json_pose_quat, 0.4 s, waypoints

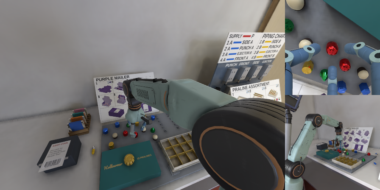R 462 247 928, -1 0 -100, -29 96 0, 47, tips 0 -32 146, 27 16 146, -27 16 147. Base. Camera 88 211 1367, 86 0 -51, 0 -100 0
{"arm": {"position": [0.462, 0.247, 0.928], "rotation": [0.006, 0.148, -0.989, 0.002], "gripper": 0.047, "thumb": [0.000, -0.032, 0.146], "index": [0.027, 0.016, 0.146], "middle": [-0.027, 0.016, 0.147]}, "base": [0.000, 0.000, 0.000]}

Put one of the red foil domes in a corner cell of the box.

{"arm": {"position": [0.463, 0.251, 0.922], "rotation": [0.002, 0.148, -0.989, 0.002], "index": [0.028, 0.015, 0.146], "middle": [-0.027, 0.016, 0.146]}}
